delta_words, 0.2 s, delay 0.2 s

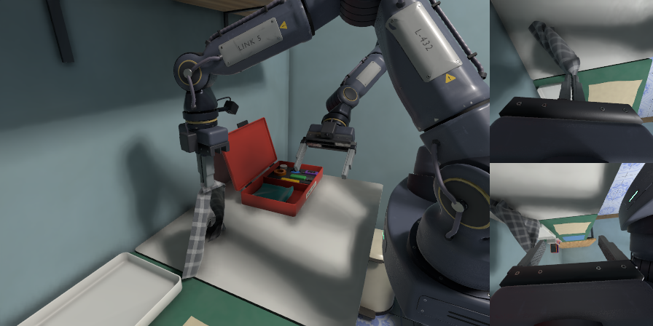R 174 257 608, -41 61 -67, 85 0 -52, 105. L -92 241 530, 0 100 1, 69 1 -72, 3. Base. Camera 451, -1 36 93, 100 4 0

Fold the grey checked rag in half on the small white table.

R right 0 tipaway 0 L right 86 up 45 near 28 ccw 13 open 3 B500500500
